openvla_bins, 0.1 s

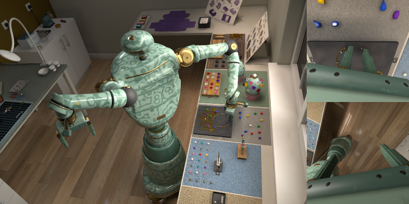R -313 156 1106, 16 71 68, -89 41 -21, 110. L 518 108 1729, 18 72 68, -46 67 -59, 25. Base. Camera 1397, -16 -71 -68

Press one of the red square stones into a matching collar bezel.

128 128 128 128 128 128 255 145 134 119 129 132 132 58 128 128 128
